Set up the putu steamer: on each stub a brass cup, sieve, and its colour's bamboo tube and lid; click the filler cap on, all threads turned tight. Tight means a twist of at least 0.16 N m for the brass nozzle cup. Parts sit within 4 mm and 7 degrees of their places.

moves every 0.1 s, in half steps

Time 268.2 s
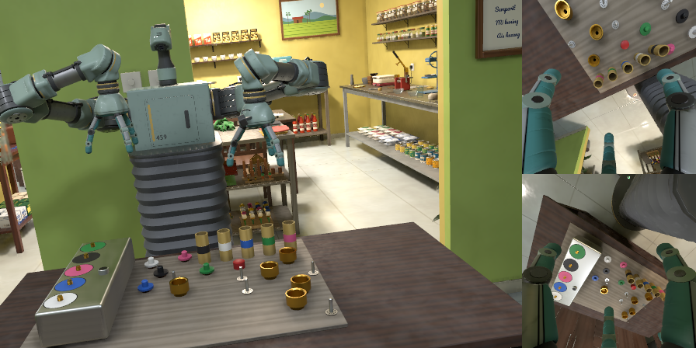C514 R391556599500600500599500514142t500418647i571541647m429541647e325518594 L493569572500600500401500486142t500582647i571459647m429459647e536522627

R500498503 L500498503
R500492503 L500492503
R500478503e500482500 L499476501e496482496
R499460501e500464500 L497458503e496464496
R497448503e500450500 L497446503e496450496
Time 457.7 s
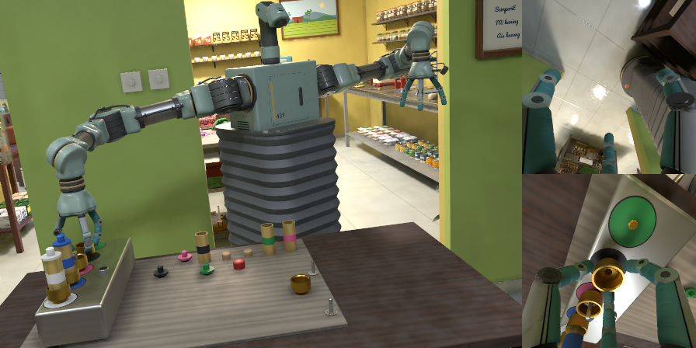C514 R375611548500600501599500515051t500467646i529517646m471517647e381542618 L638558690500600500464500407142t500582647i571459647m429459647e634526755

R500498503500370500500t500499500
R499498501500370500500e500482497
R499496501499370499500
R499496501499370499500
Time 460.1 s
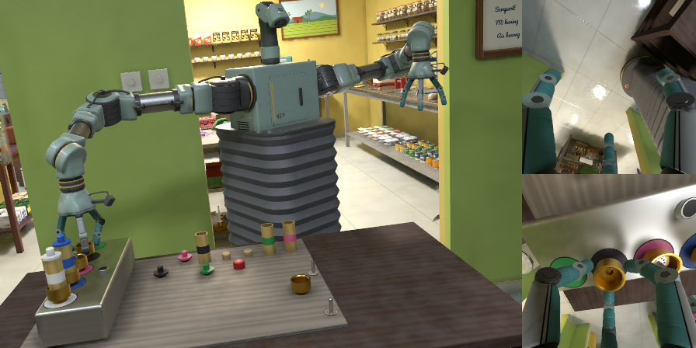C514 R375611548500600500443500418052t500466646i529517646m471517647e381529615 L638558690500600500464500407142t500582647i571459647m429459647e634526755

R500498503500504500500m505497500
R500498503500514500500t500504500i497498500
R500498503500550500500t500504501i497498501m503498500
R501496501500590500500t500501500i499499500m503498499
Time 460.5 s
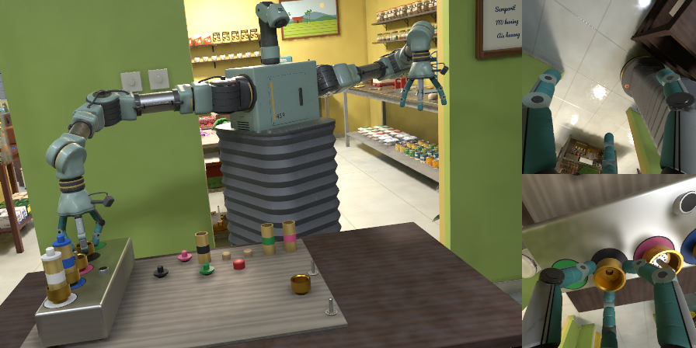C514 R375611549500600500434500425044t500470647i527515647m474515647e381529615 L638558690500600500464500407142t500582647i571459647m429459647e634526755

R501496501500620500500t500506498i492495497m510494496e499508501
R501498501500632500500t500512495i484491493m517489492
R500498503500634500500t500515494i480490491m520487490e497512503
R500496503500634500500m520487490
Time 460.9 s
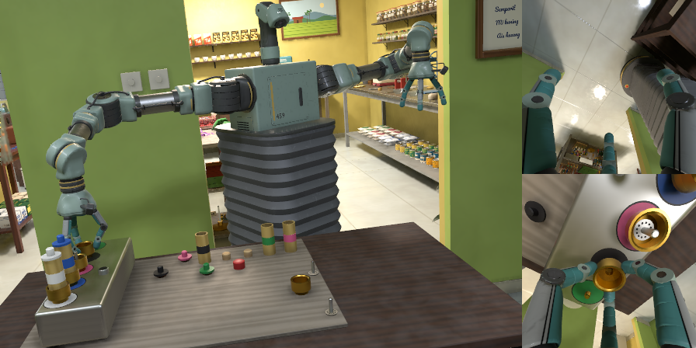C514 R375611548500600500400500490040t500472646i525514646m476515646e381530615 L638558690500600500464500407142t500582647i571459647m429459647e634526755

R500496503500634500500e502516504
R500496503500634500500
R500496503500634500500
R500496503500634500500e500516500
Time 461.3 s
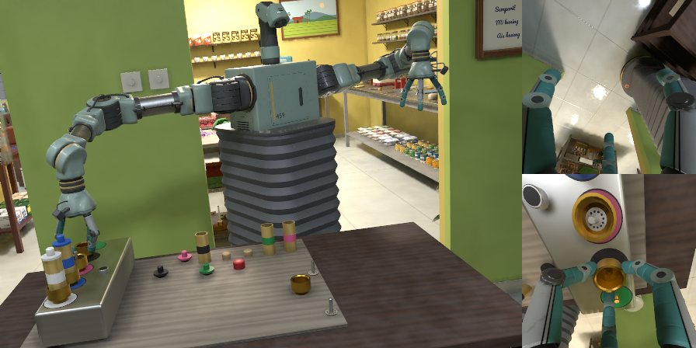C514 R375611548500600500425500566040t500472646i525514646m476514646e380533616 L638558690500600500464500407142t500582647i571459647m429459647e634526755

R500496503500634500500
R500496503500634500500e499520504
R500496503501634501500
R500496503501636501500e501520501
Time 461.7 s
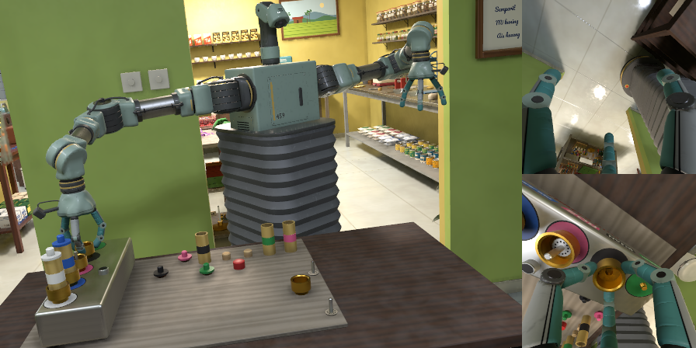C514 R375611548500600500487500599040t500472646i525514646m476514646e380536617 L638558690500600500464500407142t500582647i571459647m429459647e634526755

R500496503500636500500
R500496503500634500500
R500496503500634500500e501520501
R502496504500634500500
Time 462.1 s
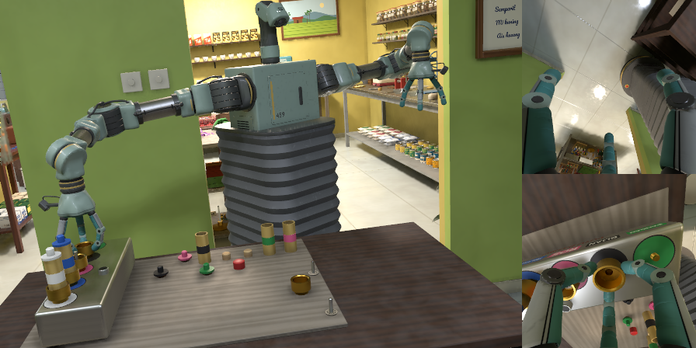C514 R375611548500600500571500570040t500472646i525514646m476514646e380539617 L638558690500600500464500407142t500582647i571459647m429459647e634525755

R502496504500634500500e502526504
R502496504500634500500
R500496503500634500500e503528500
R500496503500634500500
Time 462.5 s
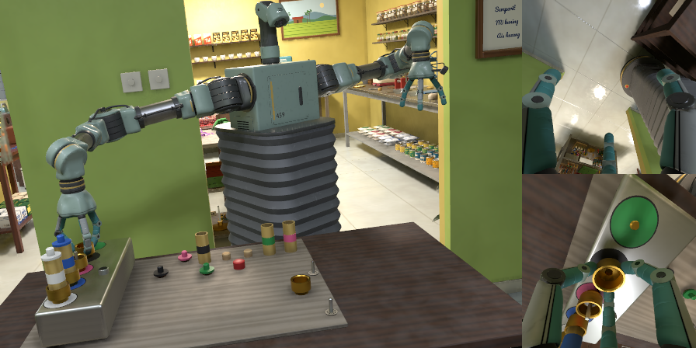C514 R375611548500600500600500496040t500472646i525514646m476514646e381543618 L638558690500600500464500407142t500582647i571459647m429459647e634525755

R502496504500634500500
R502496504500634500500e504528501
R502496504500634500500
R502496504499634499500
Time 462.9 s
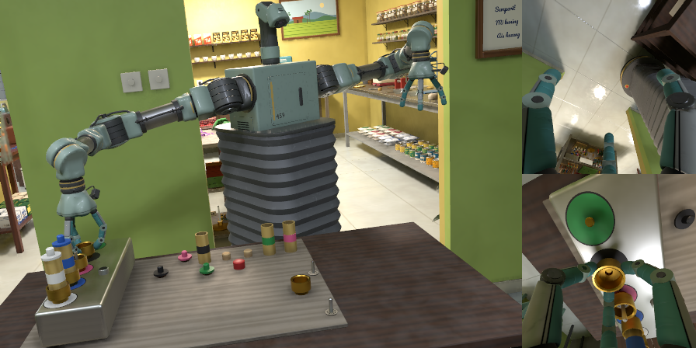C514 R375611548500600500565500424040t500472646i524514646m476514646e381548618 L638558690500600500464500407142t500582647i571459647m429459647e634526755

R502496504499634499500e506530500
R502496504500634500500
R500496503500634500500e510536498
R500496503500626500500
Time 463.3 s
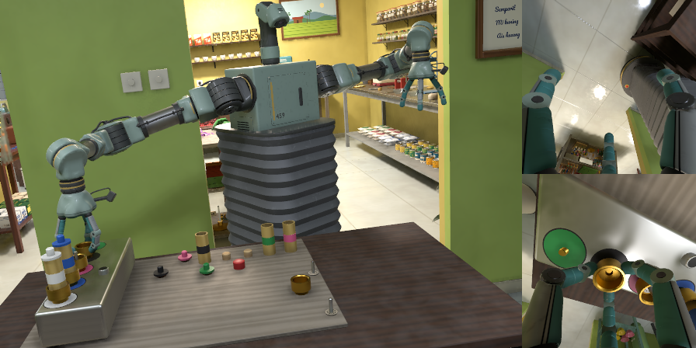C514 R375611548500600500489500401040t500472646i525514646m476514646e382553618 L638558690500600500464500407142t500582647i571459647m429459647e634526755

R502496504499588499500
R502496504500546500500
hold
hold
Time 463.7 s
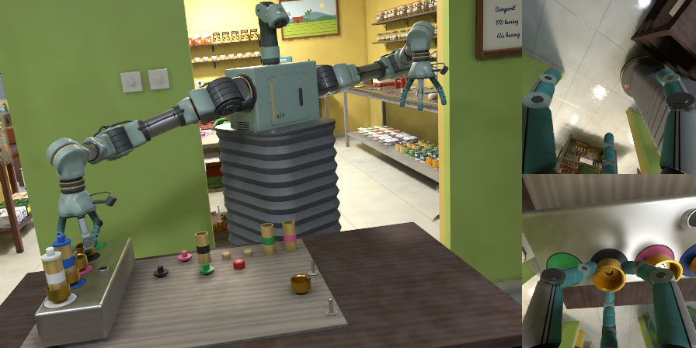C514 R375611548500600500452500412040t500472646i525514646m476514646e383556618 L638558690500600500464500407142t500582647i571459647m429459647e634526755

hold
R500496503499496499500t500510496i486493494m515491493
R500496503499484499500t500504499i495497498m505497498
R500496503500446500500t500499500i501500500m499500500
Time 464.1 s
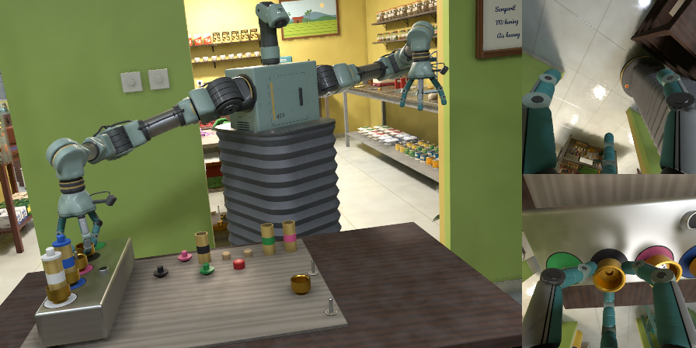C514 R375611548500600500456500410041t500472646i525515646m475514646e383556618 L638558690500600500464500407142t500582647i571459647m429459647e634526755

R500496503500406500500t500498500i502501500m499501500e494476500
R501496501500378500500t500497500i503501500m498502500
R501496501500370500500t500497500
R501498501500366500500t500498500e494472497
